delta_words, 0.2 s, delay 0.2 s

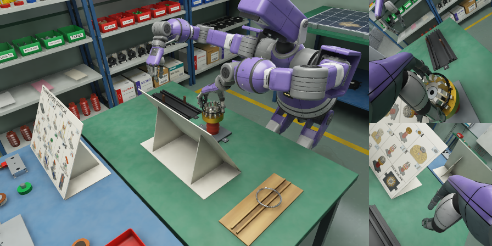R -163 592 1213, 1 100 0, -42 0 -91, 11, tips 15 29 124, 15 66 126, 7 44 74, -10 40 66. L 77 651 1025, 0 100 0, 73 0 -68, 84, tips 15 2 125, 21 -96 125, 4 -98 125, -12 -93 121. Base. Camera 794, -4 58 81, 100 7 0

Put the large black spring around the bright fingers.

R close 1t500500500i500500500m500500500r500500499 L down 13 close 15t500490501i499506501m500503500r500502500
